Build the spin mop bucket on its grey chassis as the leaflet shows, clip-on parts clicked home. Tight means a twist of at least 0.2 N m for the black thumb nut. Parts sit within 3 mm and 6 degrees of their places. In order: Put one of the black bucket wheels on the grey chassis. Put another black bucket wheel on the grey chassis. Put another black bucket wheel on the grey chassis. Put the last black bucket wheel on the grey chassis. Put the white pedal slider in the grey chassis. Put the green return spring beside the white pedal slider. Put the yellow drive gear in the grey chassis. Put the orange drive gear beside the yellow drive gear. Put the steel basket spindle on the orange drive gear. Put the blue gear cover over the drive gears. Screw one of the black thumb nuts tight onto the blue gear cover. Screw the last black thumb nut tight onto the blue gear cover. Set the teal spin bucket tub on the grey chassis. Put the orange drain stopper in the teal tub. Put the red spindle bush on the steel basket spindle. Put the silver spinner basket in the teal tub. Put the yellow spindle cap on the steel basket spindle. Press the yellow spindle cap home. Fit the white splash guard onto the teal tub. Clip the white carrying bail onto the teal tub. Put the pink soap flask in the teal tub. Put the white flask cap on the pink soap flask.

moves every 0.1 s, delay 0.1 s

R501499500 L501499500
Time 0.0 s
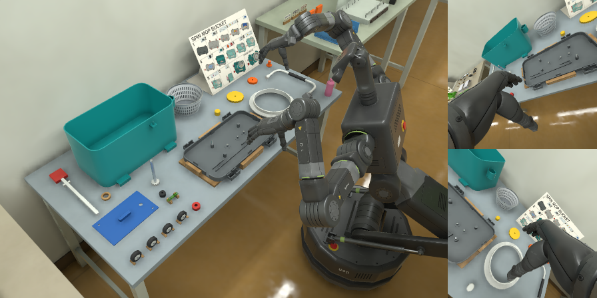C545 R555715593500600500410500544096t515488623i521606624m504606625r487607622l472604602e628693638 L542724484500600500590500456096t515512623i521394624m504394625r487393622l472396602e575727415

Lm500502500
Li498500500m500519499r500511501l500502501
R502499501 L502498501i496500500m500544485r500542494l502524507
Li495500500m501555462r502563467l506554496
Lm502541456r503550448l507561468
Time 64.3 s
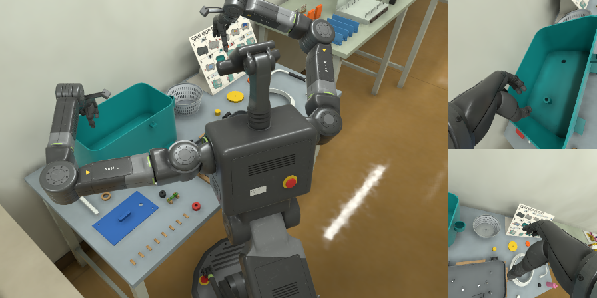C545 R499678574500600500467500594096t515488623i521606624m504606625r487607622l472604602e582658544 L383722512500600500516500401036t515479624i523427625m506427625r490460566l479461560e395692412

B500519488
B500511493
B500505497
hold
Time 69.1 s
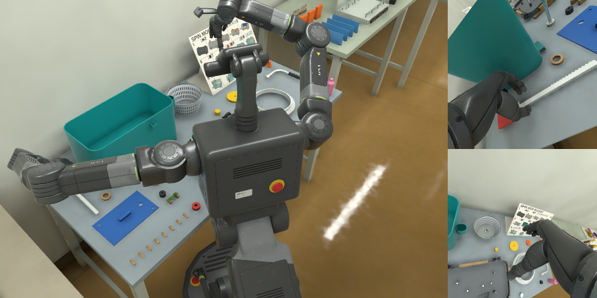C545 R497678573500600500471500596096t515488623i521606624m504606625r487607622l472604602e578658539 L357776481500600500432500426032t515476624i523430625m506430625r490460566l479461560e386696415

L501510500t500497500i500504500m500505500
L501505499t500497500i500504500e501504504
L501501499t500497500i500504500m500505500e500504501
Lt500496500i500504500m500505500
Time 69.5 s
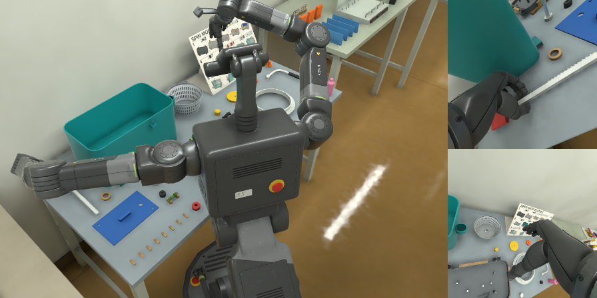C545 R496678573500600500471500596096t515488623i521606624m504606625r487607622l472604602e578658539 L357781481500600500432500427022t515472624i523435625m506436625r490460566l479461560e385696418

Lt500496500i500504500m500505500
Lt500496500i500505500m500505500
Lt500496500i500505500m500505500
Lt500496500i500505500m500505500
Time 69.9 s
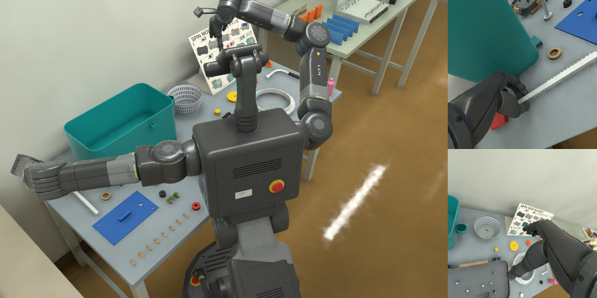C545 R497678573500600500471500596096t515488623i521606624m504606625r487607622l472604602e578658539 L356782481500600500432500427012t515468624i523440625m506441625r490460566l479461560e385697418

Lt500501500i500505500m500500499
Lt500499500i500502500m500501500
Lt500491497i499503498m500504498r500500499l500500499
Lt501483495i499505498m500508497r500500497l500500497
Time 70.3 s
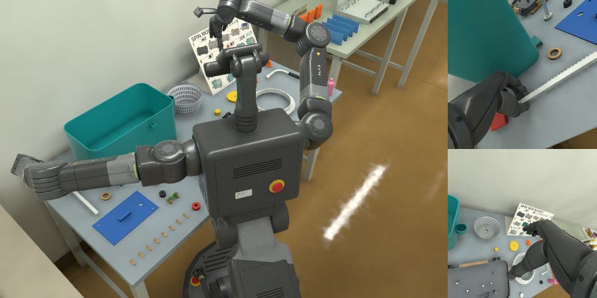C545 R497678573500600500471500596096t515488623i521606624m504606625r487607622l472604602e578658539 L357781481500600500432500427010t515469625i524444626m506443625r490460566l479461560e385697418

Lt502479493i498508497m499509496l501500497
Lr500500497
Lm499510495r500500497l501499497
hold
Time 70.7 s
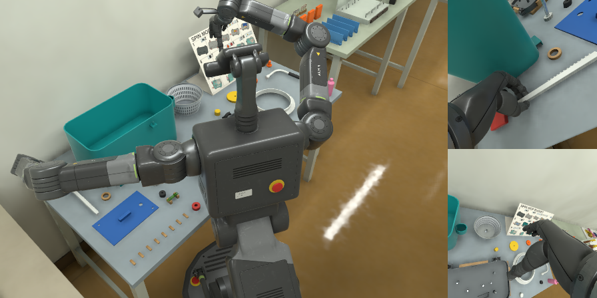C545 R496678573500600500471500596096t515488623i521606624m504606625r487607622l472604602e578658539 L356781481500600500432500427007t515466624i523444625m506444625r490460563l479461557e385697418

Lr500500497l500500498
L501496500r500500497l500500498
L501481500
L501465499i499509496r500499497l500499498
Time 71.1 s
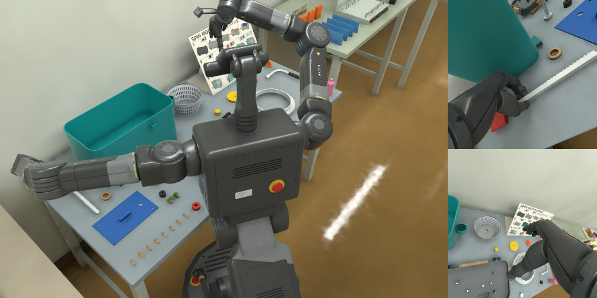C545 R496678573500600500471500596096t515488623i521606624m504606625r487607622l472604602e578658539 L356781481500600500432500427007t515466624i523444625m507444625r490460560l479460554e385697418

L502469499
L502485499
Lr500499499l500499499
hold
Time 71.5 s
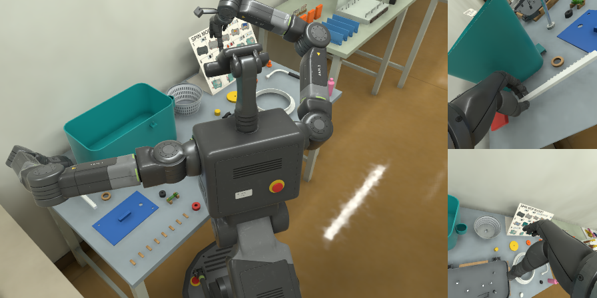C545 R497678572500600500471500596096t515488623i521606624m504606625r487607622l472604602e578658539 L357772480500600500432500427007t515466624i524444625m507444625r490459557l478459552e386696413

hold
L501498499i498508497r499499499
hold
hold
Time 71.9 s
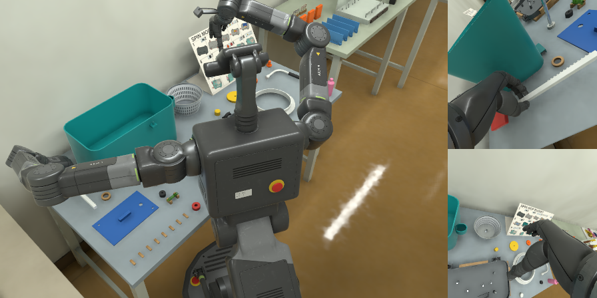C545 R496679573500600500471500596096t515488623i521606624m504606625r487607622l472604602e578658539 L357772481500600500432500427007t515466624i524444625m507444625r490458556l478458551e386696413

L501498499
hold
hold
hold
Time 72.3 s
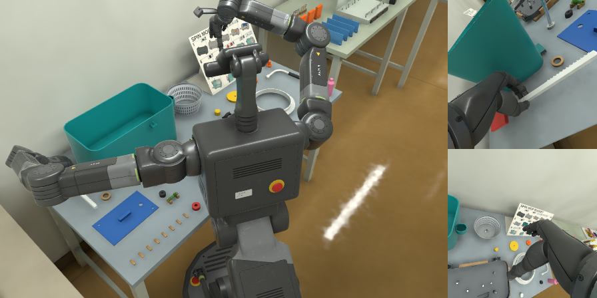C545 R496678573500600500471500596096t515488623i521606624m504606625r487607622l472604602e578658539 L356772480500600500432500427007t515466624i523444625m507444625r490458556l478458551e386696413

hold
B499495506
B496486518
B493474534
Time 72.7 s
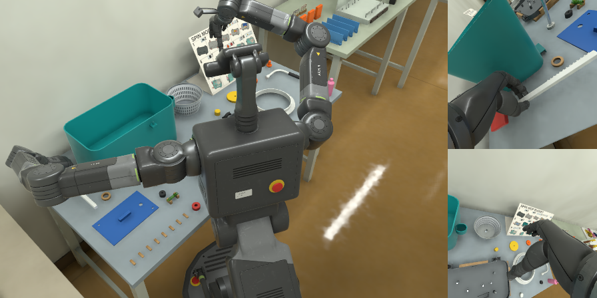C545 R496678573500600500470500596096t515488623i521606624m504606625r487607622l472604602e578658540 L357772480501600500432501426007t515466624i523444625m507444625r490458556l478458551e387696413

B491464548
B490455559
B489448568
B488442575
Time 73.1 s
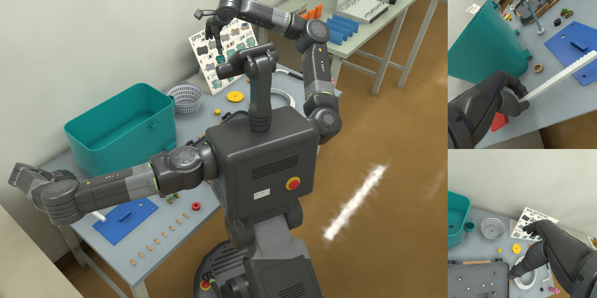C545 R494678569500600500459500591096t515488623i521606624m504606625r487607622l472604602e580658547 L366772460500600500442500419007t515466624i523444625m507444625r490458556l478458551e405696397

B487440578
B487440578
B488443575
B489448569
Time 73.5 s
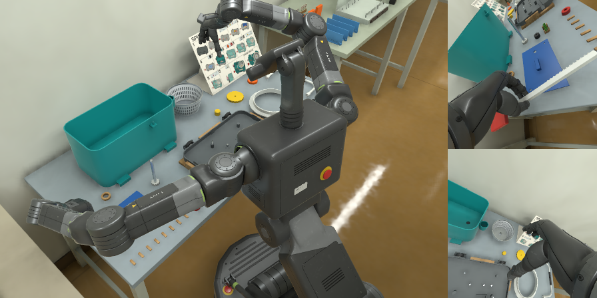C545 R490678563500600500440500580096t515488623i521606624m504606625r487607622l472604602e578659559 L390772429500600500461500408007t515466624i523444625m507444625r490458556l478458551e440696375

B490454560
B492463548
B494473536
B496484522
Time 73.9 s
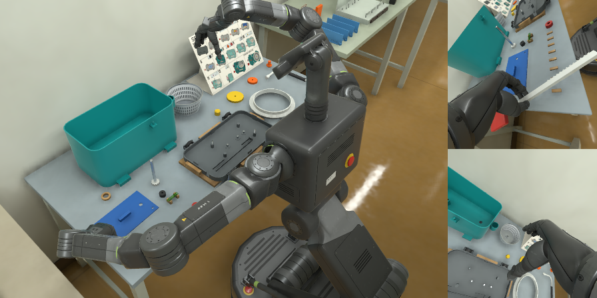C545 R489678557500600500427500568096t515488623i521606624m504606625r487607622l472604602e575658569 L413772408500600500478500402007t515466624i523444625m507444625r490458556l478458551e472696364

hold
hold
hold
hold
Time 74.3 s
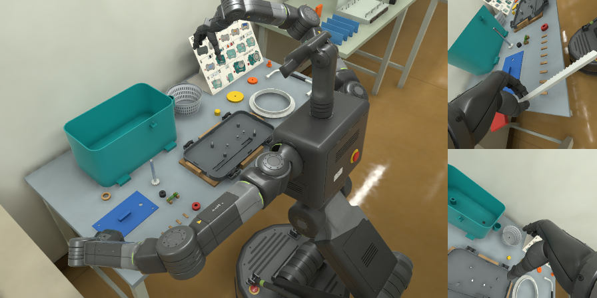C545 R488678556500600500424500566096t515488623i521606624m504606625r487607622l472604602e574658571 L418772404500600500482500402007t515466624i523444625m507444625r490458556l478458551e479696363

L502497501500500500500
hold
L502497500
hold
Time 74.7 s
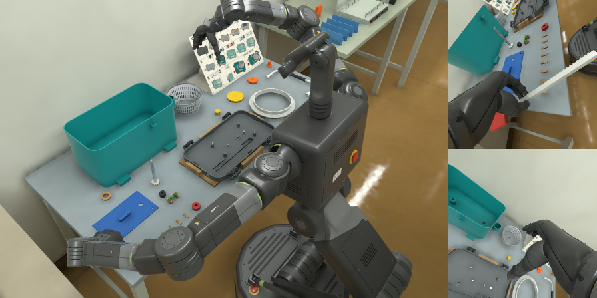C545 R488678556500600500424500566096t515488623i521606624m504606625r487607622l472604602e574658571 L418772404500600501482501402007t515466624i523444625m507444625r490458556l478458551e479696363

R501499500
hold
L502497501
R502499500 L507492508500498500500
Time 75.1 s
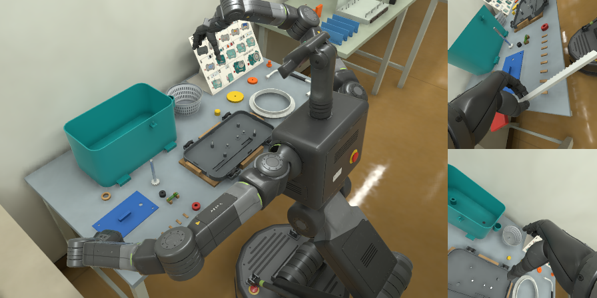C545 R488678556500600500424500566096t515488623i521606624m504606625r487607622l472604602e574658571 L418772404501600501482501402007t515466624i523444625m507444625r490458556l478458551e479696362

L514486517500495500500
L524486529500492500500
L532491538500490501500
L537495545500488500500
